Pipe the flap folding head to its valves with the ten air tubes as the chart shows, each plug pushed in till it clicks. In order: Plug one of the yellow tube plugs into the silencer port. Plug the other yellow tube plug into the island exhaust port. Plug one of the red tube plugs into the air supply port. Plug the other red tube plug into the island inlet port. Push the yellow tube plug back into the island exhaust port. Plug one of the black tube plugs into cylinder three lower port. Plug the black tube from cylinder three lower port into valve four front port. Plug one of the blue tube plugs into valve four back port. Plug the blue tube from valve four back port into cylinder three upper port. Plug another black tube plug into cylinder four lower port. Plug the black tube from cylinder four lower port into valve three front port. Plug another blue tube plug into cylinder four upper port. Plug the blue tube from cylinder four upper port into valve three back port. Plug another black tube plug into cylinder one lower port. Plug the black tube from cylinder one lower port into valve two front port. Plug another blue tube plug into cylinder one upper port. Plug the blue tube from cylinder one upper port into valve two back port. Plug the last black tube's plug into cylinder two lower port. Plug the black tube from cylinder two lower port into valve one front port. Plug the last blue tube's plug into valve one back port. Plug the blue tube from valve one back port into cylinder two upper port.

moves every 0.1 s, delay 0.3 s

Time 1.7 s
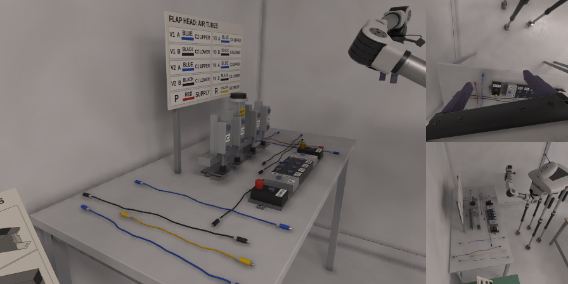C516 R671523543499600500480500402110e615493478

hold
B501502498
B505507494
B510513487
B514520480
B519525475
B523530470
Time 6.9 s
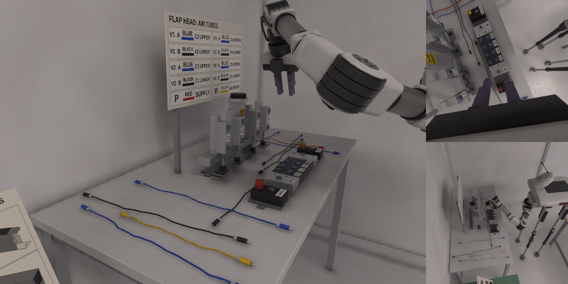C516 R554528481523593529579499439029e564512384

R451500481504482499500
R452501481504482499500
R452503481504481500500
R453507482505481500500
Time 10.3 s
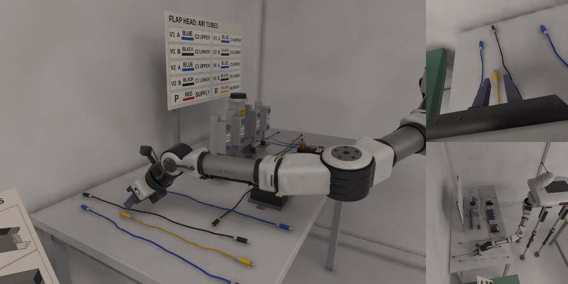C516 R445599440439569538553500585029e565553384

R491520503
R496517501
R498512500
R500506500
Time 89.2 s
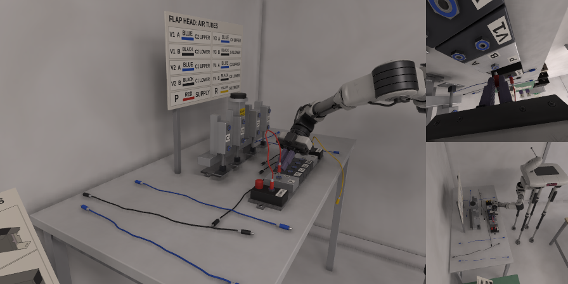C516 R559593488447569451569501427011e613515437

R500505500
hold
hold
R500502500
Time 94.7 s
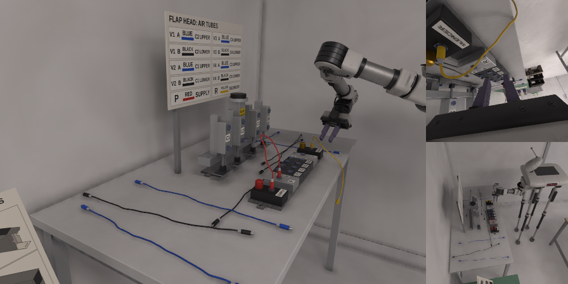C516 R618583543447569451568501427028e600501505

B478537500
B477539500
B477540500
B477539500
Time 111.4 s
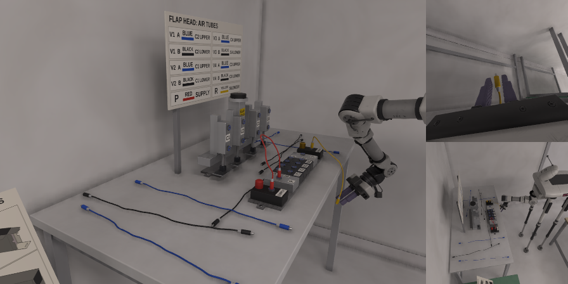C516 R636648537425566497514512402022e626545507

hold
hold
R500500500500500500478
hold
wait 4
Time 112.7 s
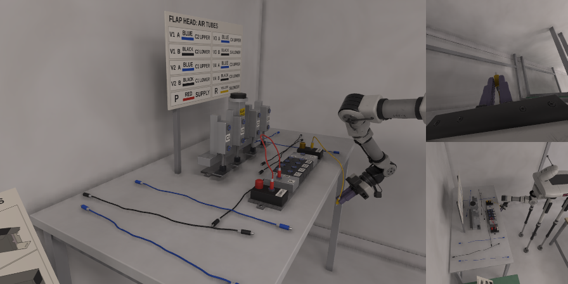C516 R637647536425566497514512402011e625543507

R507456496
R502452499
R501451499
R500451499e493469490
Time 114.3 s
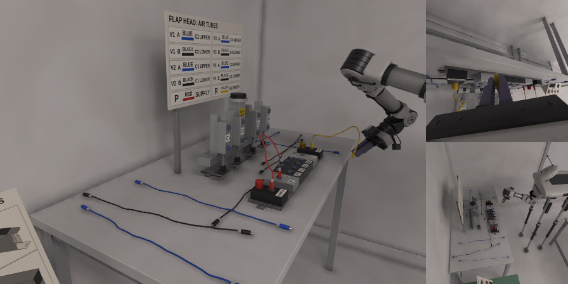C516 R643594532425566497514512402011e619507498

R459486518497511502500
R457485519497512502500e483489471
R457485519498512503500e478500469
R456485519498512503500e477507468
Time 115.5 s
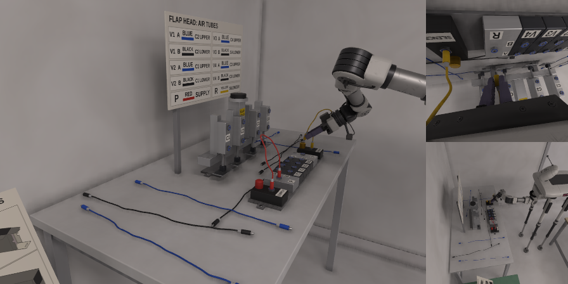C516 R598583552423558525471502404011e600508469

hold
hold
R500500500
hold
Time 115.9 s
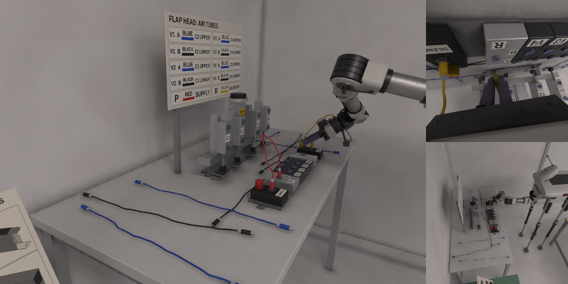C516 R598588552423558525471502404011e600511470

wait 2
R501504498500500498500
R501508496499500497500
R501511496499500497500
R500511497
R500510498500500499500
R500508499500500499500
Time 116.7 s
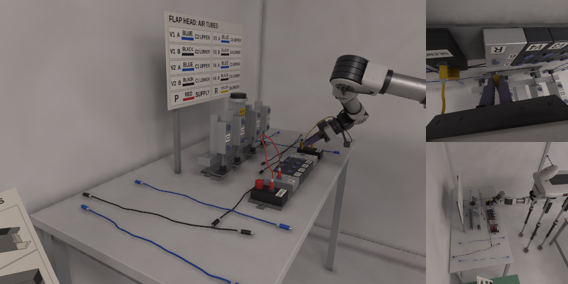C516 R598591551425561524471502404011e599512469

R500507500
R500506500
hold
R500504500
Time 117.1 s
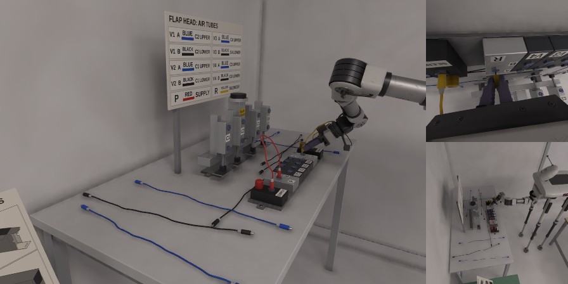C516 R598594551425562524471503404011e599514470

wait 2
R500500500
R500497500
R501496500
R502497499
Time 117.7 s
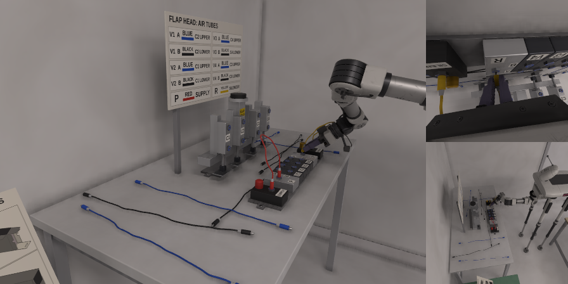C516 R598594551425561525471503404011e599514470

R502501499
R501504500
R500505500
R500504500
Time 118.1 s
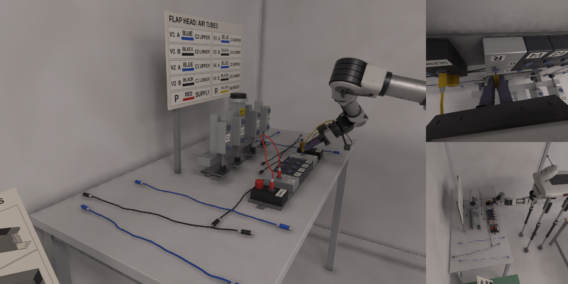C516 R599593550425562524471503404011e599514469

R500503500
hold
hold
R499505501
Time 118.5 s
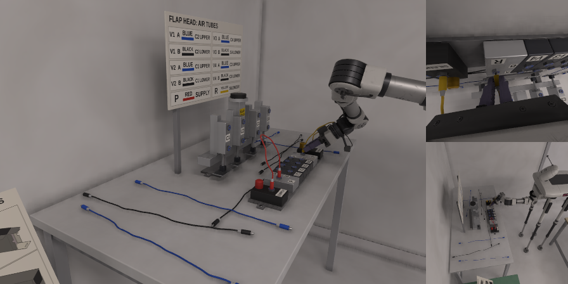C516 R599595550425562524471503404011e599515470

R499507501
R499509501
R499511501
R499512501
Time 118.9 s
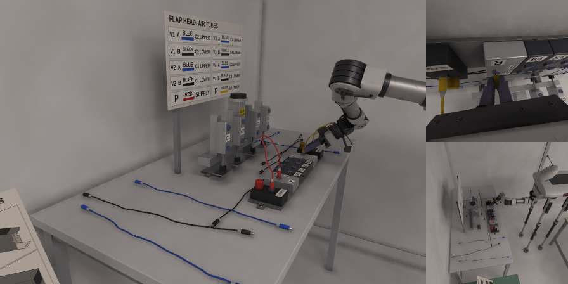C516 R599595550425561524471503404011e599515470

hold
hold
hold
R500505500
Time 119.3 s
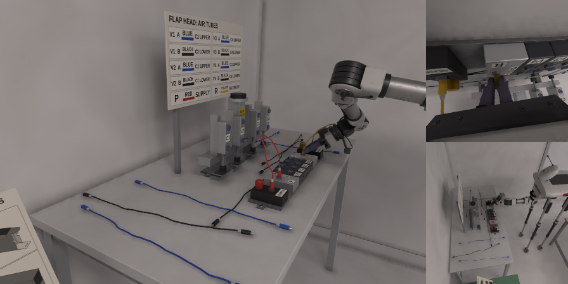C516 R599596550424560524471503404011e599516471

R500502500
R500500500
R500499501
R500498501
hold
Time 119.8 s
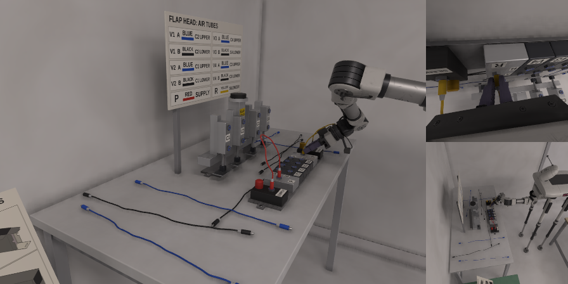C516 R599596550425562524471503404011e599515470

hold
R500499500500500501518
hold
hold
hold
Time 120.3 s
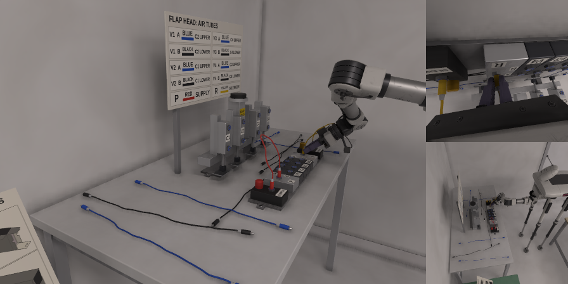C516 R599596550426563524471502404011e599515470

R500501500
hold
hold
hold
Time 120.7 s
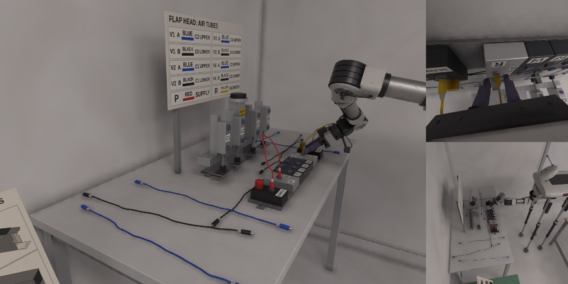C516 R599596550425562524471502404029e599515470

R508498498500500499500
R516495494500499498500
R523493485499495496500
R527492476498492493500e498499495
R526491470497489490500e496501490
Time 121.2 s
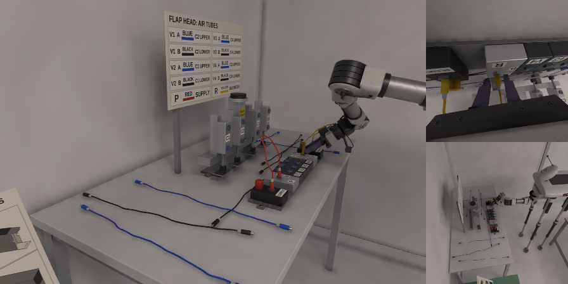C516 R601595550426563524471503404029e599515471

R521491465497487488500
R512490465497487488500
R503489466498487488500
R497488466499486487500
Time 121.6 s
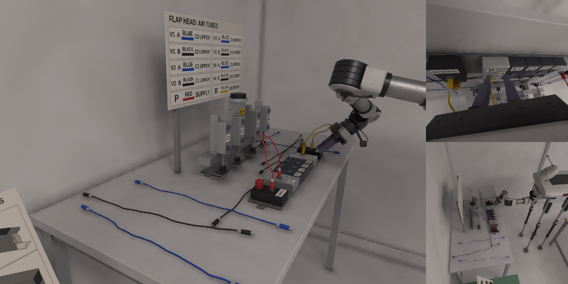C516 R613591537433573511487502401029e598514467

R494487466499486487500
R494489472499489489500
R495492479500492492500
R497496489500495496500
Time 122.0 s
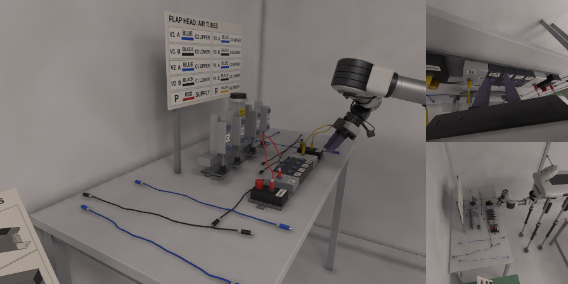C516 R613586522447585497507501400029e595512452

R499499496
hold
hold
R498497501500496499500
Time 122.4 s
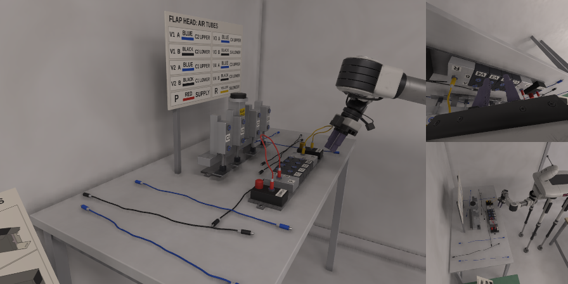C516 R611584517453588493514500401029e594512444

R496495503500490497500e499505503
R494493504500486496500
R493492504501483495500
R493491505501482495500e503488505
R492491505501482495500e504484505
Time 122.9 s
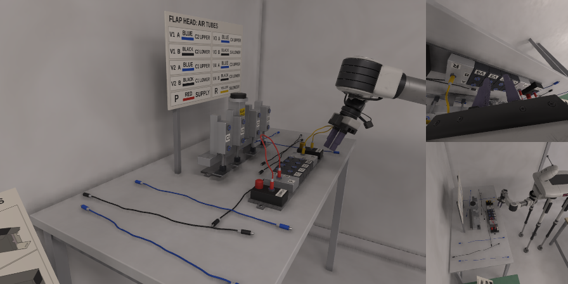C516 R610582517457590489524500403029e594513445

R492490505502481495500e502491501
R493491506503481495500
R493491506503482495500
R493491506503482495500
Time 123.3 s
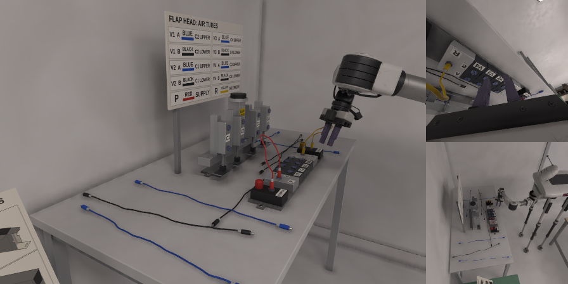C516 R608579519466592481546499411029e595510447

R491491507503482495500
R490492508503482496500
R490493509503482496500
R490494510504482497500
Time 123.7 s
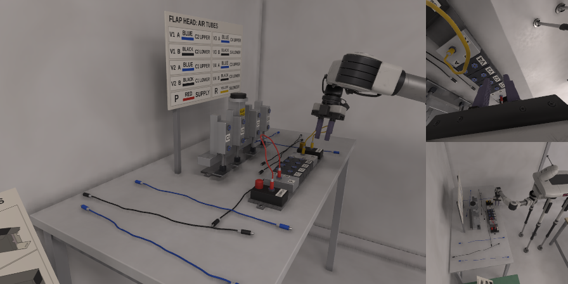C516 R604574522481596478571498430029e594510447

R489495510505482497500
R488495510505482497500
R489496509505481497500
R491497508505481498500
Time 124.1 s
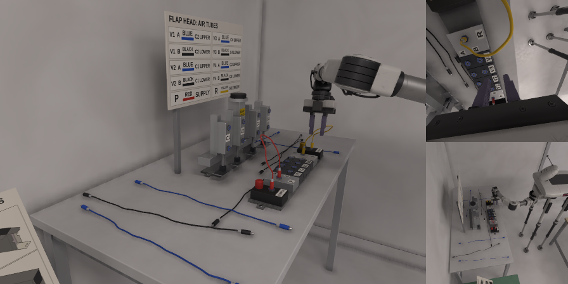C516 R600572526491597479586496448029e594511448

R492498508505482498500
R492498508505482498500
R491498508505482499500
R490498509505482499500
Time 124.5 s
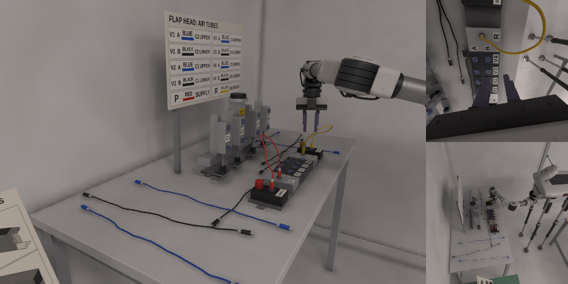C516 R595570530502599486597495477029e594513447

R490499509506482499500
R489499509506482500500
R488499509506481500500
R489499509505481501500
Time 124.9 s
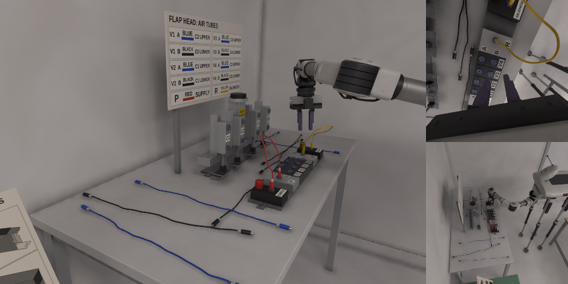C516 R591569534507600495600494504029e594514446

R488499510505482501500
R488499510506482501500
R487500510506482502500
R487500510505482502500
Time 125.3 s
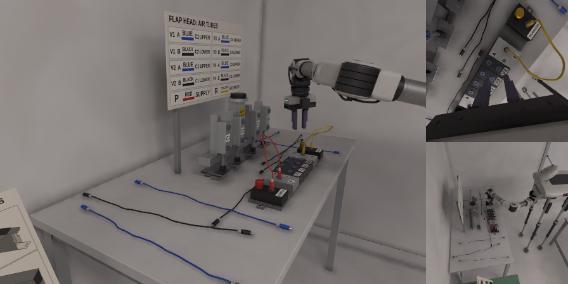C516 R587569537506600504596493528029e593514445

R487500510505482502500
R488500509505483502500
R491500505503489502500
hold
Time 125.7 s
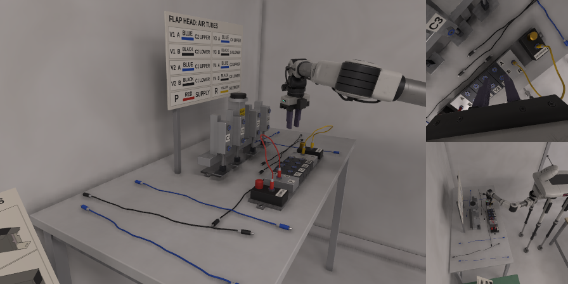C516 R581568542501599514583491555029e593514444

R500500501
hold
hold
hold
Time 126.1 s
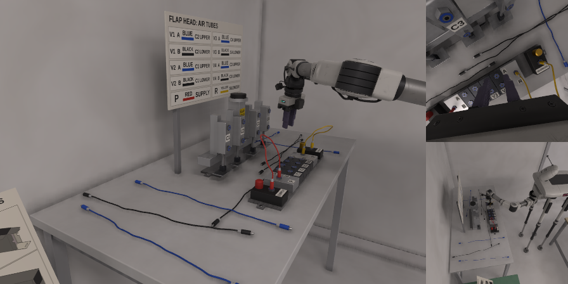C516 R578568544497598517575491565029e593513444

R494500504502493501500
R488500508504485503500
R486500509504481504500
R487500508504481504500
